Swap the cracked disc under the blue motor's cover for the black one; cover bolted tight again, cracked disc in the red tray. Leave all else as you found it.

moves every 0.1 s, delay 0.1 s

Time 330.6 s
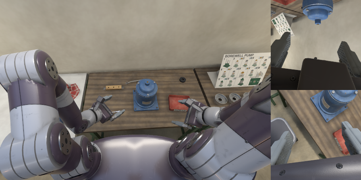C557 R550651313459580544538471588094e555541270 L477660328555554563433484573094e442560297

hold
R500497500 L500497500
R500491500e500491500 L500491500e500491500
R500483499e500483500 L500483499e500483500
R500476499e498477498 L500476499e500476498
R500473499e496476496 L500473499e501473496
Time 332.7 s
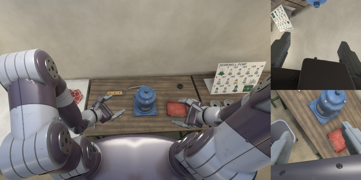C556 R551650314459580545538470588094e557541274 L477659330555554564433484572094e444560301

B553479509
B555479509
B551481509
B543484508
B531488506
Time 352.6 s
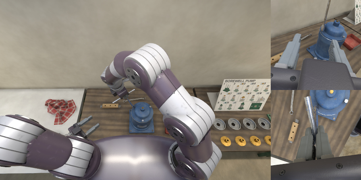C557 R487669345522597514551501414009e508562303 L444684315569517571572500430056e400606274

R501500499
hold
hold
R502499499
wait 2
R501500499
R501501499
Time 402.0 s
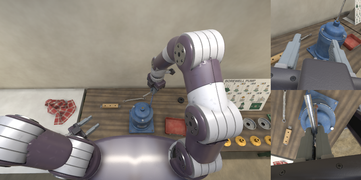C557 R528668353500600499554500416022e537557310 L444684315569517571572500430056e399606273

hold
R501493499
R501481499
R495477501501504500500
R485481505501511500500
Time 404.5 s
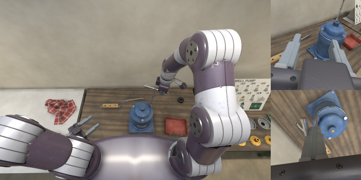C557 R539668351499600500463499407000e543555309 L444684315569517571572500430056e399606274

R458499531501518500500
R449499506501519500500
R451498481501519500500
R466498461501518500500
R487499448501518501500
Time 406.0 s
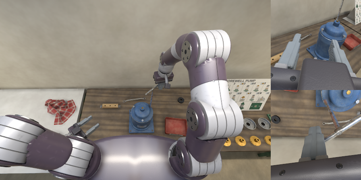C557 R535668361500600499402500482000e541559314 L444684314569517571572500430056e399606273

R451498483501518500500
R463498461501518500500
R486499449501518501500
R511499447500518501500
R534500458499518501500
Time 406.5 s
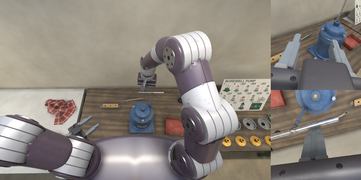C557 R517667349501600501402501519000e533555306 L445684314569517571572500430056e400606273

R550500477499519501500
R554500502499519500500
R547499526499518500500
R528499544500518500500
R505500552500518499500
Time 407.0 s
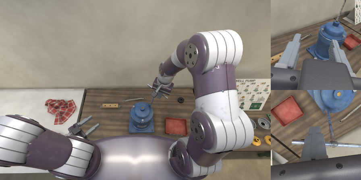C557 R538667348499600500414499550000e543555308 L444684315569517571572500430056e399606274

R481500547500518499500
R461499533501518499500
R450498510501519500500
R450499485501519500500
R463499463501518501500
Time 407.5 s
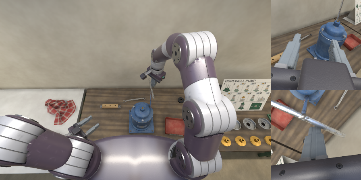C557 R526667364501600499433501574000e536561315 L444684314569517571572500430056e399606273

R484499449501518501500
R510499448500519501500
R533499456499519501500
R548500476499518501500
R554500500499518500500
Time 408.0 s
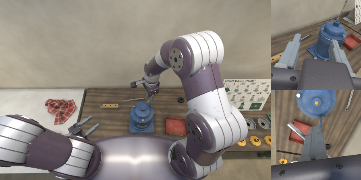C557 R522667343500600501461499592000e535553304 L445684315569517570571500430056e400606274

R547500517499516500500
R532500524500513499500
R516499520500508499500
R506499510
hold
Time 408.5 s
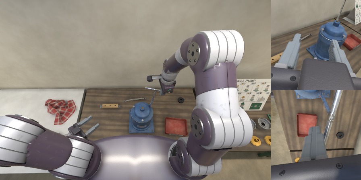C557 R540667349500600500486500599000e544554307 L444684314569517571572500430056e399606273

hold
hold
R502499499
R502498499500500500540
R500489497500500500540
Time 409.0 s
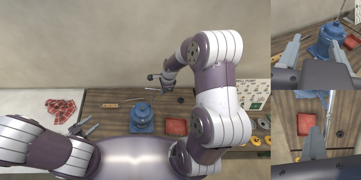C557 R541667349500600500486500599000e544554307 L444684315569517571572500430056e399606274

R497479497500500500540
R487478503500500500514
R478484511
R477491515
R482496514
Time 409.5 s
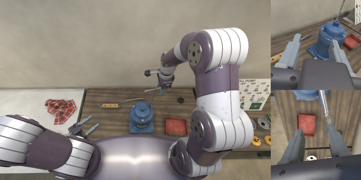C557 R534659352500600500486500599045e540552305 L444684315569517571572500430056e399606274

R490499508
hold
hold
hold
hold
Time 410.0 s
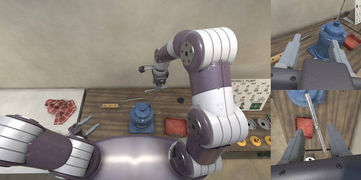C557 R530658355500600500486500599045e539553306 L444684315569517571572500430056e399606273

R501503500499497502500
R501507501498494503500
R501512501497493503500
R501516501497494503500
R501518499
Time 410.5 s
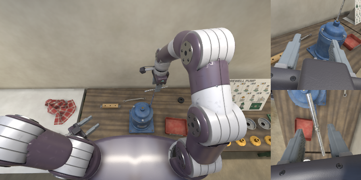C557 R530662355497600496478503598045e540556310 L444684315569517571572500430056e399606273

R500517498
R500510498
hold
hold
hold
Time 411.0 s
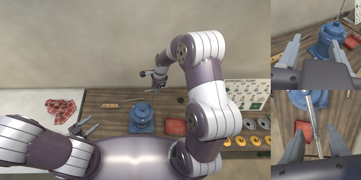C557 R530668355496600495477504597045e540558313 L444684315569517571572500430056e399606273

hold
R501500499500500500460
R501500499500499500460
R501499499500499500464
R502499499500500500500
hold
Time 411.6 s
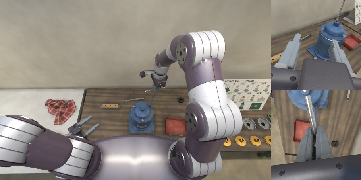C557 R530668355496600495476504597009e540558313 L444684314569517571572500430056e399606273

hold
R500499497501500499500
R497499495503500498500
R496499493503500498500
R496499492503500498500
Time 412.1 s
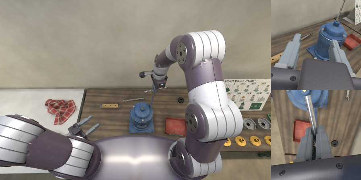C557 R529668354498600498476502597009e538557311 L444684315569517571572500430056e399606273

R497499494502488499500
R499499497501467499500
R501499498500453500500
R501499499499447500500
R501499499499446500500
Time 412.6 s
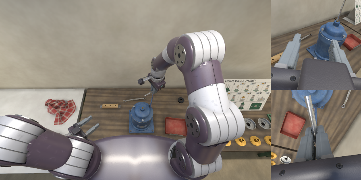C557 R528668353500600501433500574009e537557309 L444684315569517571572500430056e399606273

R501499499500446500500
R501499498500446500500
R501499498500446500500
R501499499500447500500
R502499499500447499500
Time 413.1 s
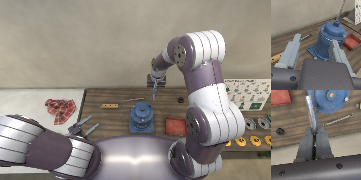C557 R528668353500600501400500495009e537557309 L444684315569517571572500430056e399606273

R502499499500446499500
R501499499500446499500
R501499499500446499500
R502499499500446500500
R502499498500447500500
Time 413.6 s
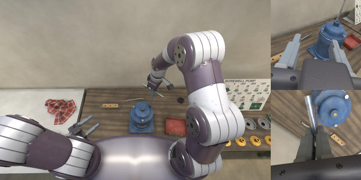C557 R528668353500600500457500410009e537557310 L444684315569517571572500430056e399606273

R502499499500447499500
R501499499500458499500
R501499499500478499500
hold
hold
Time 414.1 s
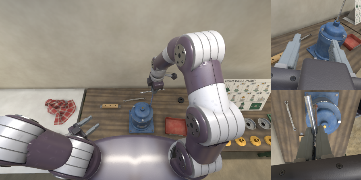C557 R528668353500600500523500403009e537557310 L444684315569517571572500430056e399606273

hold
hold
R502499499500500500500
R501498499
R501492499
R501484499 L501500501499500501500
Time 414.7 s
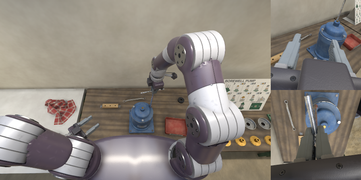C557 R528667353500600500523500403009e537556309 L444684314569517571572500430056e399606273

R501476498 L501503512496500502500
R504472497 L502507525493500503500
R515471492 L507511538489499506500
R528475486 L512514546487499508500
R540485479 L520514548486499509500
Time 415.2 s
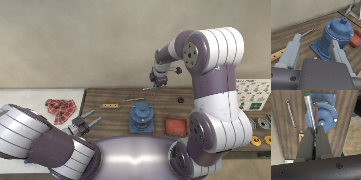C557 R533654350500600500523500403009e542549300 L447689329567532567572495430056e407602290

R547494475 L526514547485498510500
R549499473 L533512541486497510500
R549499472 L539510535487497511500
R548499472 L544508527488498511500
R547499473 L549506520488498511500
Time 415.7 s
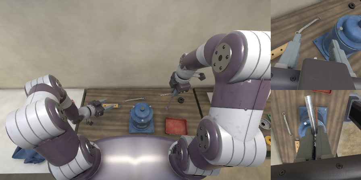C557 R557653337499600500523500403009e551544290 L464696350557559557575492434056e432593309

R548500472 L553504511489497511500
R548500472 L554501502490497511500
R548499473 L554499491491497511500
R548499473 L552498483492497510500e554485480
R547499473e518499494 L549497476493497509500
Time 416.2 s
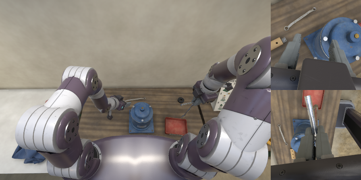C557 R581653323499600500523500403009e559543283 L491697350540578548579496439056e463584307

R543499475e518499496 L543495472494497507500
R535498480e516500497 L533495473496497506500
R525499485e511502497 L521497479497498504500
R513499491e506501498 L510498488
Re502501499
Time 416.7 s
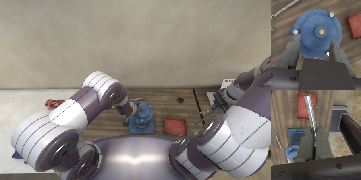C557 R597654315499600500523500403009e565544282 L506696339530585544582501443056e477581298

hold
hold
hold
R500498499
L499499499
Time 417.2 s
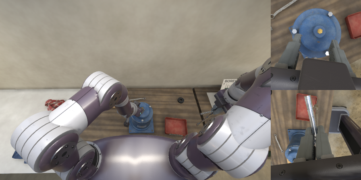C557 R598654315500600500523500403009e566544281 L506696339530585543582500443056e477580298

L498499499
hold
hold
hold
hold
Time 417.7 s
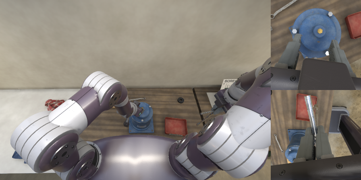C557 R598654315500600500523500403009e565544282 L506696339530585543582500443056e477580298

L503508503
L508517507
L511522510
L512522511
L511520510
L509517508
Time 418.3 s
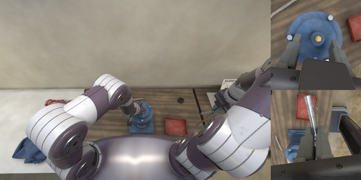C557 R597654315500600500523500403009e565544281 L511706343530585543582500443056e482591303

L504509504
L500502500
hold
hold
hold
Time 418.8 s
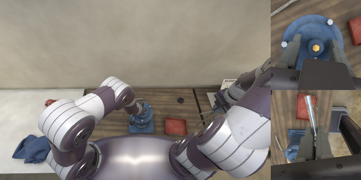C557 R597654315500600500523500403009e565544281 L513709345530585543582500443056e483594304

hold
L499500499500500500460
L499499499500500500460
L499499499500500500461
hold
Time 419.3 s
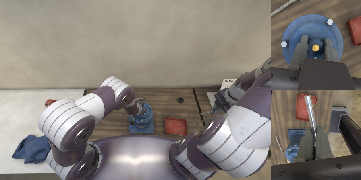C557 R597654315500600500523500403009e565544281 L513710345530585543582500443031e483594304

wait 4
L498498499
hold
hold
L498490499
L499480499
L499469501
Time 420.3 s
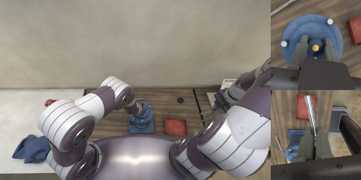C557 R597654314500600500523500403009e565544281 L513708344530585543582500443031e482591303

L495464500501499500500
L479465499501493499500
L460474499501488499500
L447487499501485499500e475491496
L443494500501483499500e474498498
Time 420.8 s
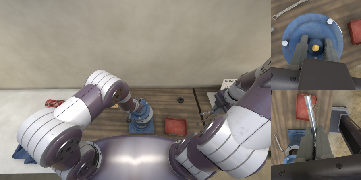C557 R597654314500600500523500403009e565544281 L501696345524586545588500452031e474580300

L442496499501482499500
L442495499501482499500
L442496498501482499500
L442496498501482500500
L443502498501483500500
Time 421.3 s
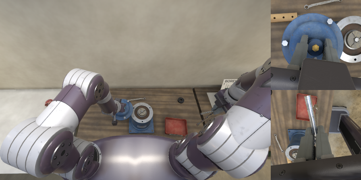C557 R598654314500600500523500403009e566544281 L472696344509585551598500482031e461579300

L448510499501485499500
L465527499501489499500e482530522
Re501500501 L483541499500494500500e492543526
Re501497501 L495549498e498552522
Re501497501 L500548499e499553519
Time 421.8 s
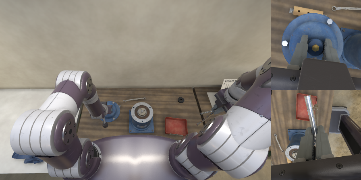C557 R598653315500600500523500403009e566543281 L454712345499585552600500501031e454596311

Re500499500 L501548497e500554517
L500548497
L500547497
L500545497
L500536497
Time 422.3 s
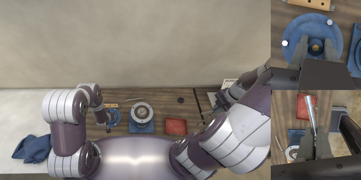C557 R598653314500600500523500403009e566543281 L453740344499585552600500501031e453624316

L500525498
L501513498
R500499498 L501506499
L500503500
L500503499
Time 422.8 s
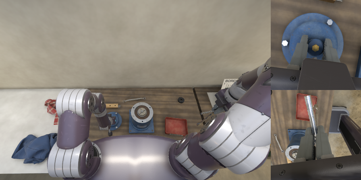C557 R598653314500600500523500403009e566543281 L453753344499586552600500501031e453635315

L500500498
hold
hold
L500497497
L500496497
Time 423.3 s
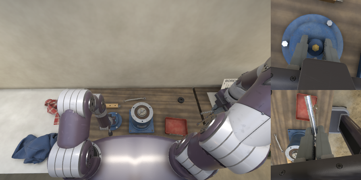C557 R598653314500600500523500403009e566543281 L453754345500585552600500501031e453635316

hold
hold
L500500500501500500540
L500500500501500500540
L499500499500500500540
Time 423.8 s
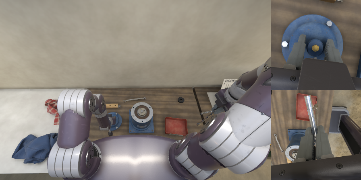C557 R598653315500600500523500403009e566543282 L453754345500585553600500501070e453636316

L499500498499500500510
hold
L500500498500500500500
L500497497
L499488492
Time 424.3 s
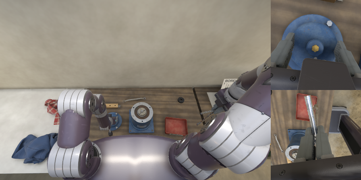C557 R598653315500600500523500403009e566543282 L453754345500585552600500501080e453636316

L499477487
L499465485500502500500
L499457487500504500500
L500450492500506500500
L501445497500507500500
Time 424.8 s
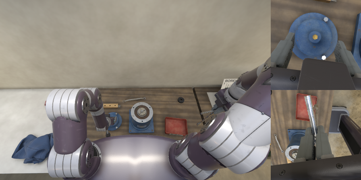C557 R598653315500600500523500403009e566543282 L453735339502585552600500496080e451617315

L505444499500509500500
L512446500500511500500
L526454500500513500500
L540464500500515500500
L551478500500516499500
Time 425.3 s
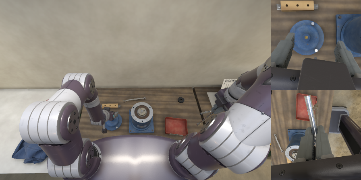C557 R598653315500600500523500403009e566543282 L464710339512585551597500476080e456591311

L557489500500515499500
L560495500501515499500
L560497499500515499500
L558498499500514499500
L555498498500514499500
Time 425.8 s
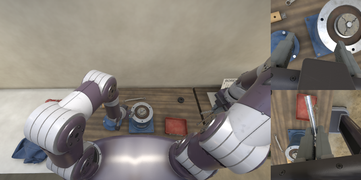C557 R597653315500600500523500403009e566543282 L493707339525585546588501452080e475589306

L546497499500512499500
L533498499500508499500
L518499499500505499500
hold
hold
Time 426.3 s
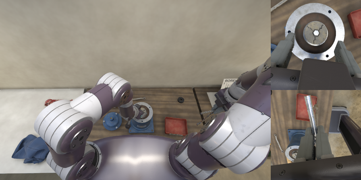C557 R597653315500600500523500403009e565543282 L508707339531585542581500441080e483589305

hold
L502507503500500500494
L505516507
L507522510
L507522510
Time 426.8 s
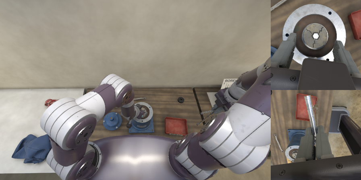C557 R597653315500600500523500403009e566543282 L510713342531585542581500441074e485595307

L506520509
L505516507
L502509504
hold
hold
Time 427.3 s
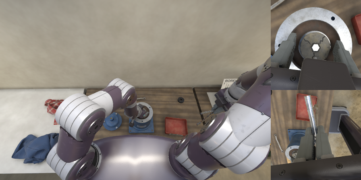C557 R597653315500600500523500403009e565543282 L513720345531585542581500441074e486603309

hold
L499499499500500500460
L499499499500500500460
L499499499500500500460
L498499499500500500490
L499496499500500500490
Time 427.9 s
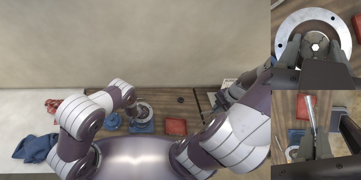C557 R597653315500600500523500403009e565543282 L513720345531585542581500441057e486603309

L499491499501499500490
L499485499
L499481499500500499500
L498478499
L498477499
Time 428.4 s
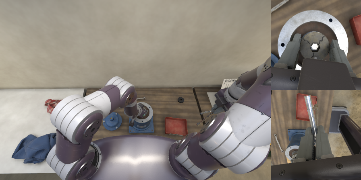C557 R597653315500600500523500403009e565543282 L513713345531585543581500441057e485596308

L499482499
L500491499
hold
hold
hold
